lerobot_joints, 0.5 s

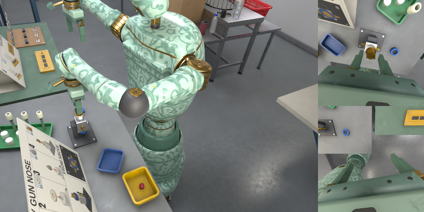R joints 154 75 -101 132 -106 142 -173, 299 -310 314, 0 1 -100, 0 -100 -1, 110. L joints 106 10 -87 93 133 -114 -72, 463 -16 165, 1 0 -100, -22 -98 0, 44. Torso joints 266. Base. Camera 719 691 821, -53 -53 -66, -75 65 9
{"right_j1.pos": 153.6, "right_j2.pos": 75.0, "right_j3.pos": -100.9, "right_j4.pos": 131.8, "right_j5.pos": -106.5, "right_j6.pos": 141.5, "right_j7.pos": -172.5, "right_grip.pos": 100, "left_j1.pos": 105.8, "left_j2.pos": 9.9, "left_j3.pos": -87.2, "left_j4.pos": 92.7, "left_j5.pos": 132.5, "left_j6.pos": -114.2, "left_j7.pos": -72.1, "left_grip.pos": 40, "t1.pos": 265.9, "forward.pos": 0.0, "left.pos": 0.0, "turn_left.pos": 0.0}

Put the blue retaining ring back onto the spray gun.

{"right_j1.pos": 153.6, "right_j2.pos": 75.1, "right_j3.pos": -100.9, "right_j4.pos": 131.9, "right_j5.pos": -106.5, "right_j6.pos": 141.6, "right_j7.pos": -172.6, "right_grip.pos": 100, "left_j1.pos": 116.2, "left_j2.pos": 1.1, "left_j3.pos": -92.0, "left_j4.pos": 86.3, "left_j5.pos": 140.3, "left_j6.pos": -108.3, "left_j7.pos": -45.5, "left_grip.pos": 58, "t1.pos": 265.9, "forward.pos": 0.0, "left.pos": 0.0, "turn_left.pos": 0.0}
